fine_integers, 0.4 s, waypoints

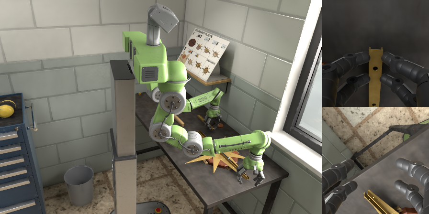R 470 -325 921, 0 0 -100, -92 39 0, 58, tips 19 -37 147, 18 37 147, -18 37 146, -18 -37 146. L 539 271 854, 0 0 -100, -99 -13 0, 14, tips 18 15 146, 18 -15 145, -18 -15 146, -18 15 146. Base. Camera -239 -1169 1864, 24 84 -48, 97 -24 5
47027,-32540,92054,17306,-26208,-82,5762,1851,-3697,14658,1842,3665,14650,-1842,3707,14615,-1842,-3660,14628,53911,27070,85392,-23579,20714,38,1352,1848,1484,14553,1842,-1468,14525,-1842,-1494,14574,-1842,1471,14575,0,0,0

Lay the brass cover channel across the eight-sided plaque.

47027,-32553,92041,17309,-26211,-90,5798,1851,-3659,14658,1842,3647,14652,-1842,3689,14617,-1842,-3649,14631,54342,22820,88963,-23291,20991,76,0,1848,136,14009,1842,527,13629,-1842,515,13703,-1842,-608,13644,5,-15,-1
